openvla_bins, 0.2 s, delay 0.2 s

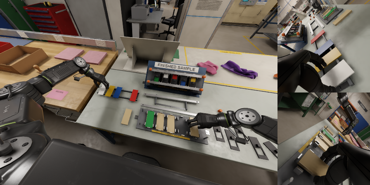R 298 181 500, -15 55 82, -96 -28 1, 35, tips 12 15 104, 20 63 105, 6 63 105, -8 35 47, -18 35 43. L -263 -41 678, 0 61 79, -99 -9 8, 49, tips 13 -8 105, 20 -70 105, 5 -70 106, -8 -34 55, -18 -33 50. Base. Camera 1427, 0 -62 -79

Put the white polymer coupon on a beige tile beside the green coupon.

130 129 127 126 130 126 64 128 129 128 128 128 128 128 128 128 128 128 128 128 128 128 128 129 129 128 128 128 155 128 128 128 128 128 128 128 128 128 128 128 128 128 128 128 128 128 128
